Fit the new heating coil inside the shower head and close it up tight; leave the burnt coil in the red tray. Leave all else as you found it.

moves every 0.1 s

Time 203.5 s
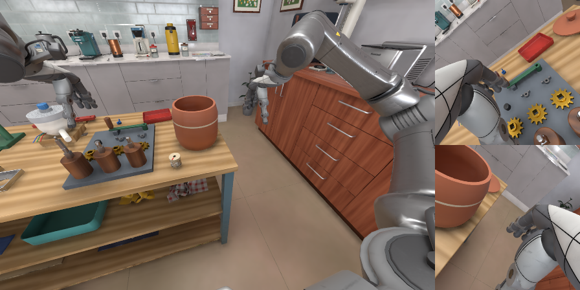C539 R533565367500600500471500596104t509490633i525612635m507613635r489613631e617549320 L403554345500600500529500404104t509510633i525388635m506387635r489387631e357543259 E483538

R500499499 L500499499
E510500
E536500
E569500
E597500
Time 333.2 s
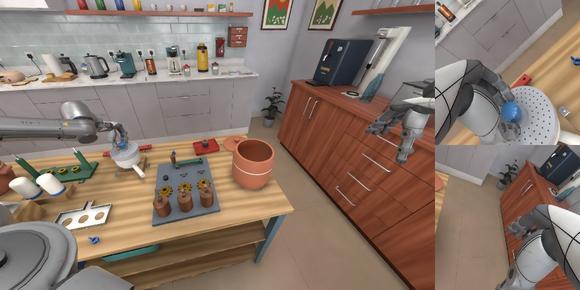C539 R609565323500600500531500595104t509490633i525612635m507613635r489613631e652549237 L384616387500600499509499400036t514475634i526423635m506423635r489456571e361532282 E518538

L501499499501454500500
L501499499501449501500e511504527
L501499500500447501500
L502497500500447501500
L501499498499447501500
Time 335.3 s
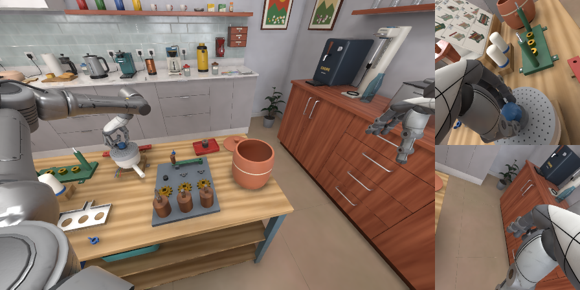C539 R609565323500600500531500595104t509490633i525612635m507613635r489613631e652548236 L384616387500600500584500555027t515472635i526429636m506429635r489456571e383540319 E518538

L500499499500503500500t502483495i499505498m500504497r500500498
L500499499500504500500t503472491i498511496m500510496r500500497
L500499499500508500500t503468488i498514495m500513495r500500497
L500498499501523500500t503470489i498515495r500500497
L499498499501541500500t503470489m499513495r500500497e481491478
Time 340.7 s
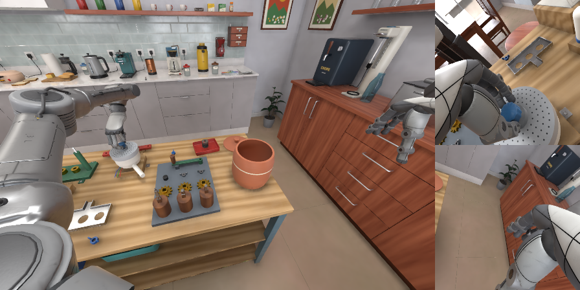C539 R609565323500600500531500595104t509490633i525612635m507613635r489613631e652548236 L384616387500600500488500599030t515473634i526427635m506427635r488454560e394548329 E518538

L500499498500453500500r501501506
L500500498500449500500t500501500r501501506e493502495
L500499498500448500500r501501506
L500497498501447500500r500501505
L500498497501447499500r500501504e463481464
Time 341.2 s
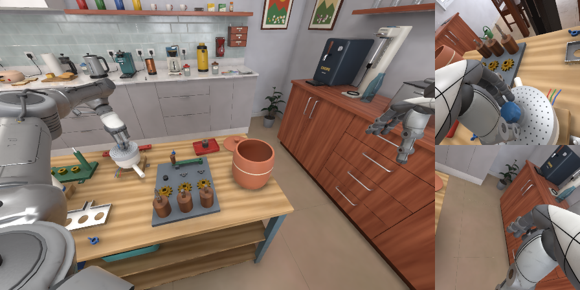C539 R609565323500600500531500595104t509490633i525612635m507613635r489613631e652548236 L384616387499600499413499550036t514475634i526423635m506423635r490456569e385547322 E518538

L501497497501447499500
L501497498501447499500r500500501
L501498498501447499500
L501499498502449499500
L501499498502451500500
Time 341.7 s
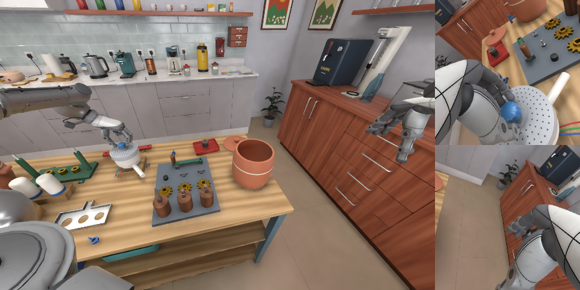C539 R609565323500600500531500595104t509490633i525612635m507613635r489613631e652548237 L384616387499600499410499456036t514475634i526423635m506423635r489456571e367536298 E518538

L500499498501454500500
L501498498502460500500
L502498498502467500500
L503498499502469500500
L503499499501469500500
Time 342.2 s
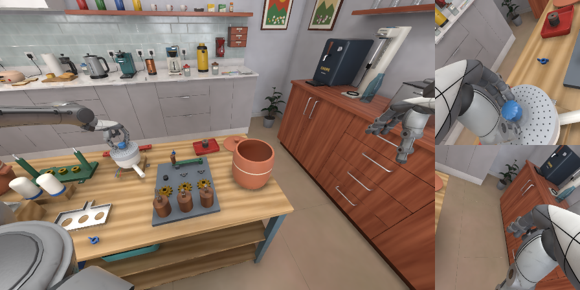C539 R609565323500600500531500595104t509490633i525612635m507613635r489613631e652549237 L384616387500600498462498407036t514475634i526423635m506423635r489456571e361532284 E518538

L503499498501469500500
L503499498502469500500
L502499498502466500500
L501499499501457500500
L501499500501450500500
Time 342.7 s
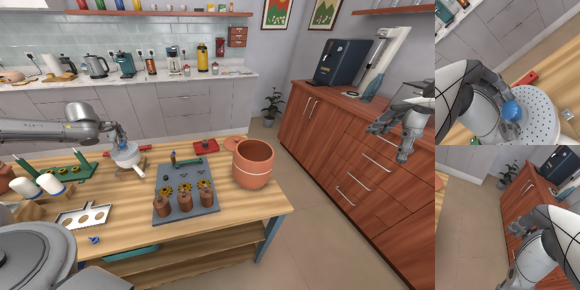C539 R609565323500600500531500595104t509490633i525612635m507613635r489613631e652549237 L384616387500600499527499404036t514475634i526423635m506423635r489456571e361532284 E518538

L502498500501448500500e513505532
L501499500500448501500
L501498500499448501500
L501499498499447500500
L502499498499447501500e529506544
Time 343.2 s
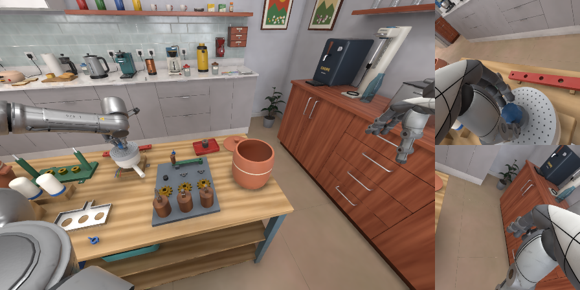C539 R609565323500600500531500595104t509490633i525612635m507613635r489613631e652549237 L384616387501600501595499468036t514475634i526423635m506423635r489456571e369536301 E518538

L502499499498448501500
L502498499498448500500
L502499498499452500500
L502499498499465500500
L502499498499479500500
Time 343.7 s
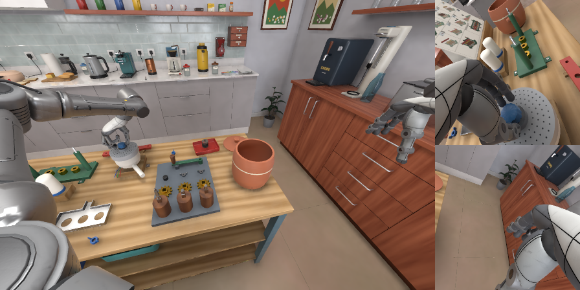C539 R609565323500600500531500595104t509490633i525612635m507613635r489613631e652548236 L384616387500600501586500551036t514475634i526423635m506423635r489456571e382539317 E518538

L501499498499491500500
hold
hold
hold
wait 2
L500499499
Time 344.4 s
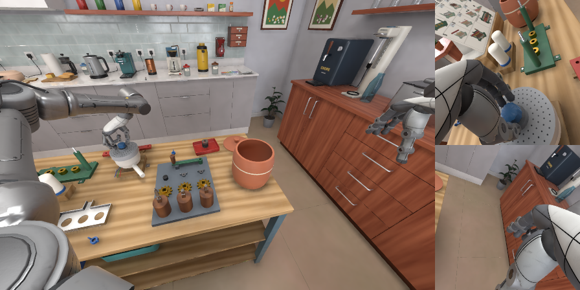C539 R609565323500600500531500595104t509490633i525612635m507613635r489613631e652548236 L384616387500600500582500558036t514475634i526423635m506423635r489456571e383540319 E518538

L501500500
hold
L500499499
hold
hold
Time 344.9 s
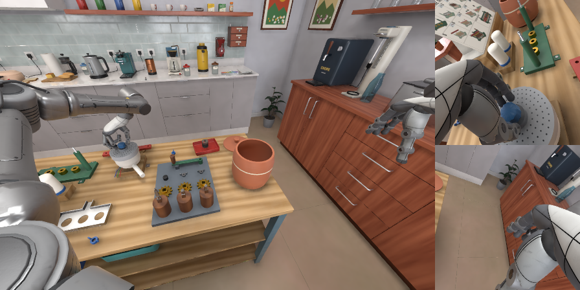C539 R609565323500600500531500595104t509490633i525612635m507613635r489613631e652548236 L384616387500600500582500558036t514475634i526423635m506423635r489456571e384540319 E518538

L500499499500501500500t500497500i500503500m500504500
L500499499500502500500t501493500i500507500m500508500
L500499498500502500500t502490500i500510500m500510500
L500498498500502500500t500496499i499501500m500501499
L500499499500502500500t501485496i499503498m500504497r500500498e503498502
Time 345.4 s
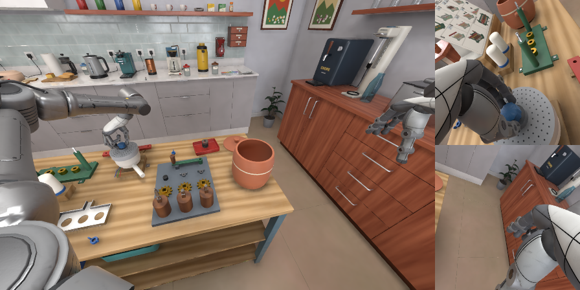C539 R609565323500600500531500595104t509490633i525612635m507613635r489613631e652548236 L384616387500600500583500555027t515472634i526429635m507428635r489456571e383540319 E518538

L501499499500503500500t502474491i498508497m500509495r500500497
L501498498500505500500t503471490i498512496m500512495r500500497
L500498498501508500500t503472490i498514496m499514495r500500497
L499498499501523500500t502472490m499514495r500500497
L499498499500541500500t502472490r500500497
